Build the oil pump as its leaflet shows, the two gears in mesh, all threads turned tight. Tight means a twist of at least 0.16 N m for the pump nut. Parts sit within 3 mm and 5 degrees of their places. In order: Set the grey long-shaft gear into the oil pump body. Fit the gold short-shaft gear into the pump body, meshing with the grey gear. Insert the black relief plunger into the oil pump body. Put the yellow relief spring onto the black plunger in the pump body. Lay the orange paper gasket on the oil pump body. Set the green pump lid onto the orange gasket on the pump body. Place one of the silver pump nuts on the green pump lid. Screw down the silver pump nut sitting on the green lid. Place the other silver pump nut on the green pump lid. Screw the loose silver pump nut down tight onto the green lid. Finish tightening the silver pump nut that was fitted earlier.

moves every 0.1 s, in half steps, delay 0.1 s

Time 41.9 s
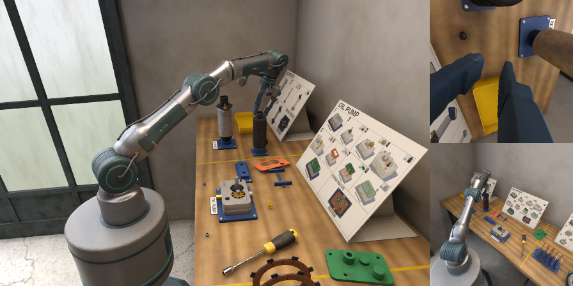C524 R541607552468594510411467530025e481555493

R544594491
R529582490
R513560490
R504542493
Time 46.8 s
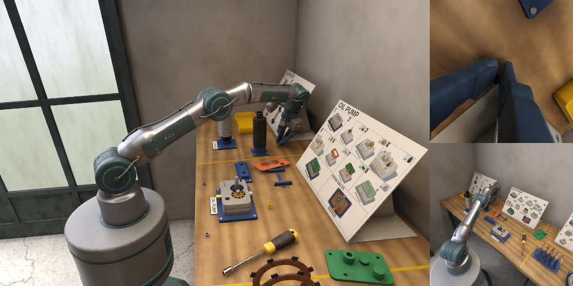C524 R565637542479594526442467574007e493567485

hold
R496500498
hold
R496498498
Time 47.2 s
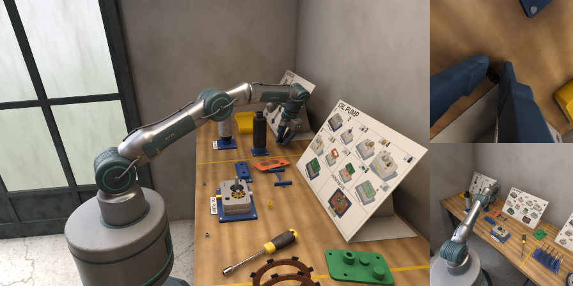C524 R565637542479594526442467574019e493567485

R496500498
R497502497
hold
hold
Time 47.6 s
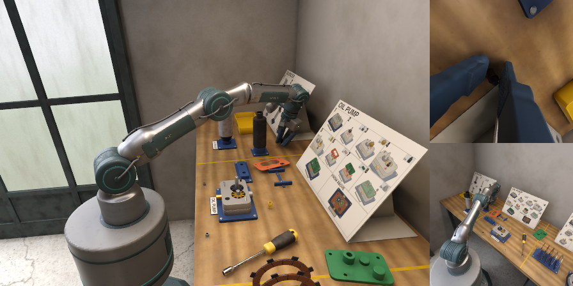C524 R564638542479594526442466574019e492567485

R500498497501500499489
hold
R497496497
hold
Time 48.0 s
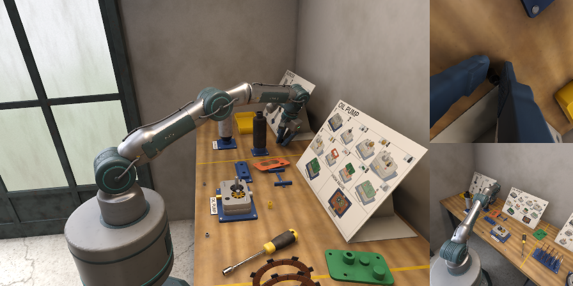C524 R565638542479594526441466574013e492566485

hold
R497498497
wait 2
R496478493
R493458481
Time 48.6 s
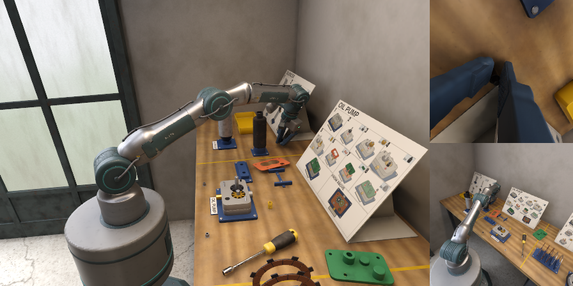C524 R565638542479594526441466574013e492566484

R486436456500498500500
R475428430
R464426407
R458432394
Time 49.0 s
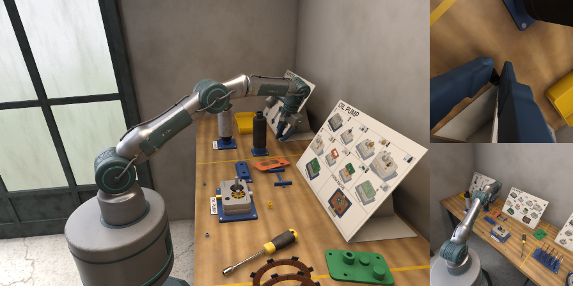C524 R562628535479594526441466573013e489556480

R452444385497498500500
R450452383
R445460381
R444466380499496501500
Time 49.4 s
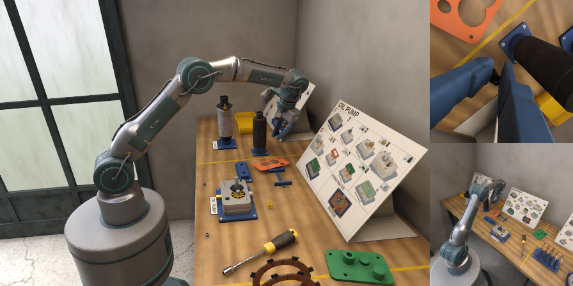C524 R552616510479594526440467573013e475531464

R441472379
R438476379
R438482379499498501500
R437486381
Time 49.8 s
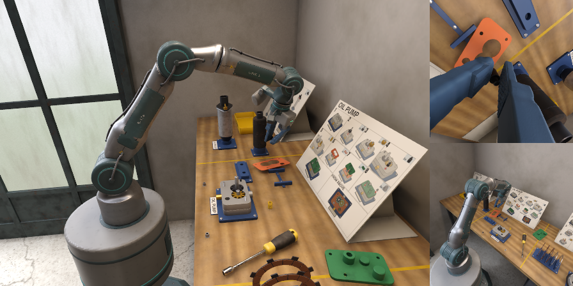C524 R540610486479594526439466572013e462520452

R435492382496496501500
R433494382
R431500383
R431504383499498501500
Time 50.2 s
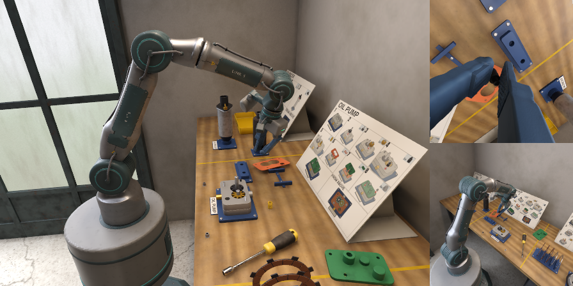C524 R527609463478594525438467571013e450513444

R427510385
R425516389
R424524396
R425530406
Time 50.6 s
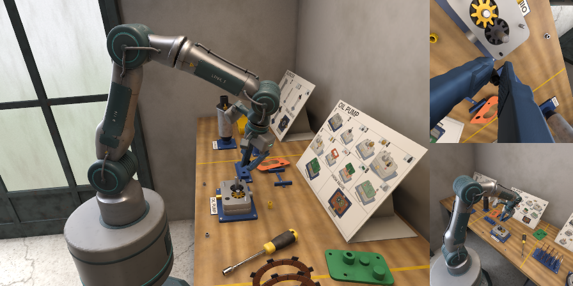C524 R512612440478594526438466570013e440509438

R430536426
R439540445
R454538469
R468530486
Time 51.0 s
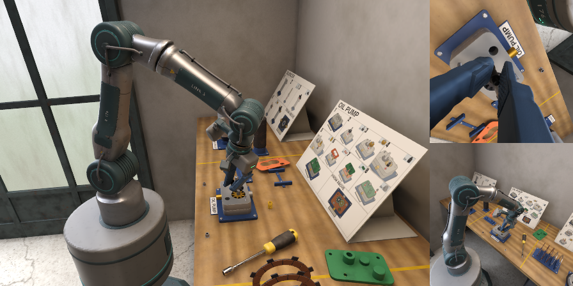C524 R498619426478594525438466570013e436508435

R483516497497500500500
hold
hold
hold
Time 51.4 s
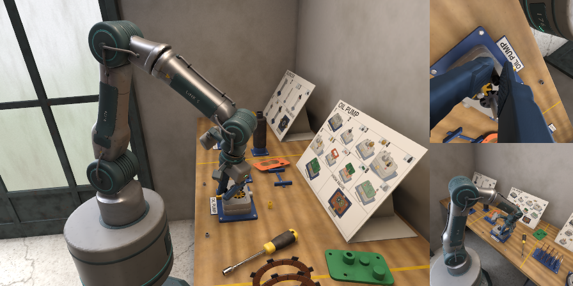C524 R495623425477594524438467571013e436508435

hold
R499498501
R498498504
R500498506
hold
R499498501
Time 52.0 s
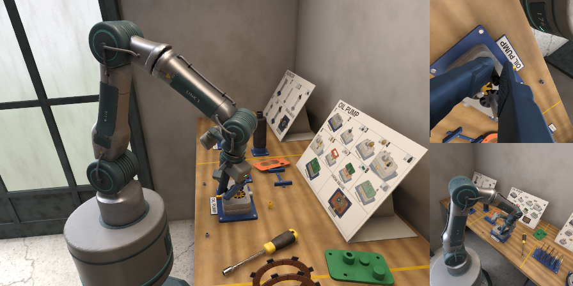C524 R496623426477594524438467571013e436508435

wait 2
R499500501
R499504501
R497508500
R497510500
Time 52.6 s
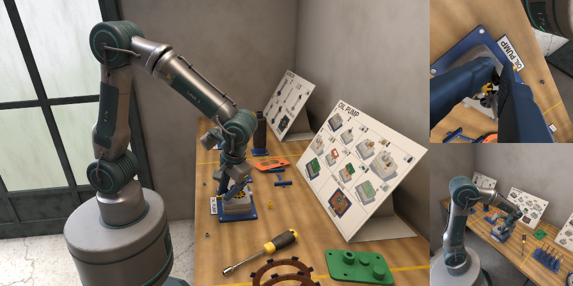C524 R496624426477594524438467571013e436508435

R497510500
R499510501
R499508501
R499506501
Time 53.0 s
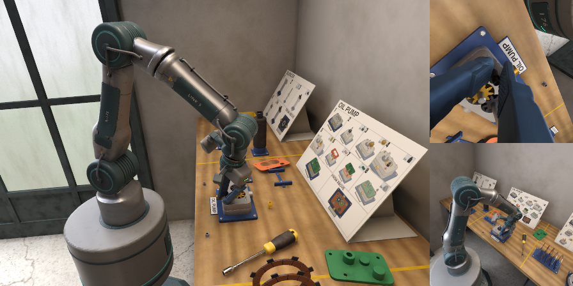C524 R496627426477594524438467571013e438509434

R497504503
R497504503
R499504501
R499506501
R499498501
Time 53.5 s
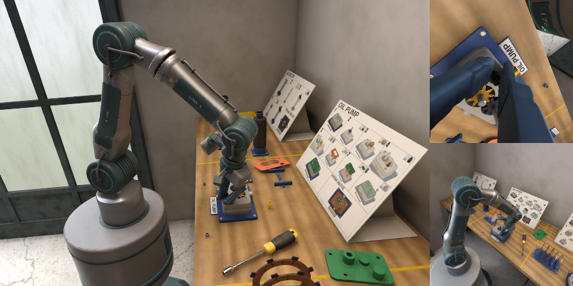C524 R496627426477594524438467571013e439509434

hold
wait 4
R497498500500500500510
R497498500501500499505
hold
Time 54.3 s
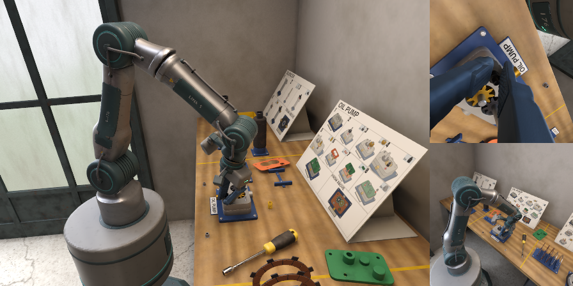C524 R495627426477594525438467571016e438509434

hold
hold
R499498501
R497496503
hold
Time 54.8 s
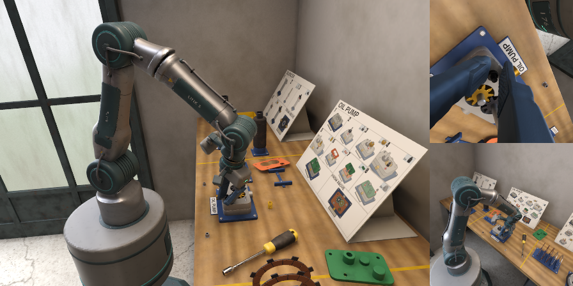C524 R495627426478594525437467571017e438509434

R499496501
hold
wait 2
R499484501499500499506
R504468502497498497500
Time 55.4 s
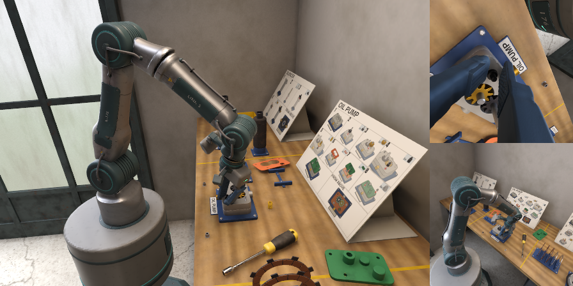C524 R496626426478594525437467571018e437508434

R527460505493492493500
R552468509488486490500
R584488514484476483500
R603508516479470475500
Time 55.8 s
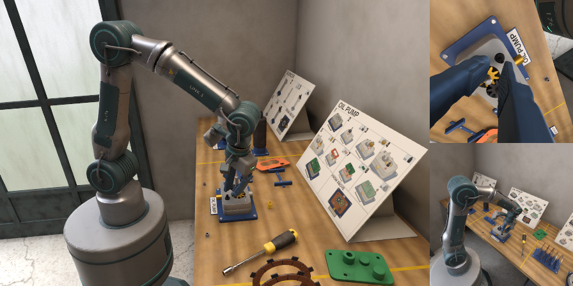C524 R506620427483597516429477566018e437508437

R607528517480468473500
R599538517481472474500
R582542516486480480500
R565538513493488487500
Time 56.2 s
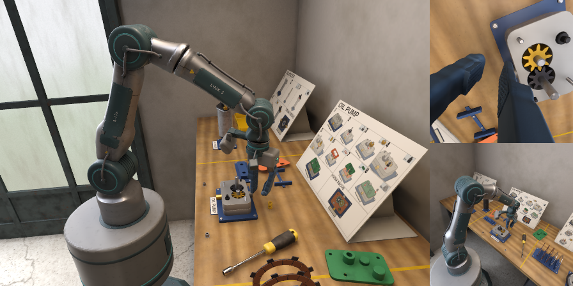C524 R526627430497600501415497553024e448512439

R544530508
R527522505499498496500
R511512503
hold
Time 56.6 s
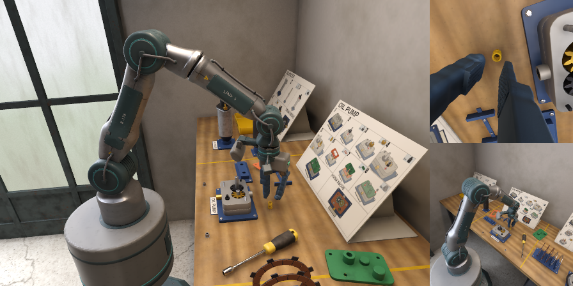C524 R533632432500600500414500550024e453515440

hold
hold
R496506496
R493516493
R493526493
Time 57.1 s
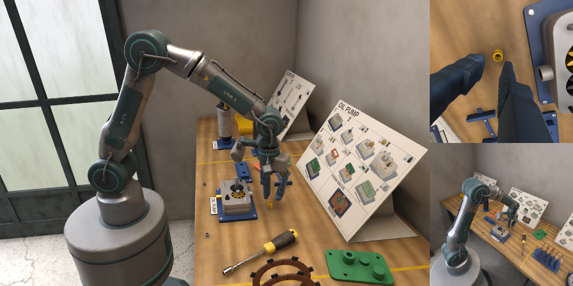C524 R532634431500600500414500550024e454515439

R495528494
R496524496
R497518497
R499510499
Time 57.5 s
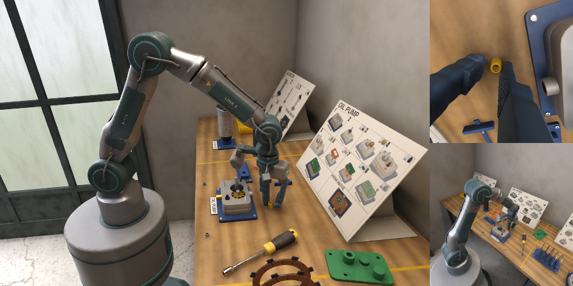C524 R532639430500600500414500550024e457516439

R501502499500500500500
hold
hold
hold
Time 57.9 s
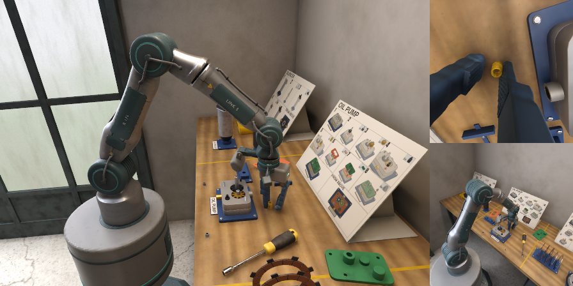C524 R532640429500600500414500550024e457517438

R497498500500500500486
hold
hold
hold
hold
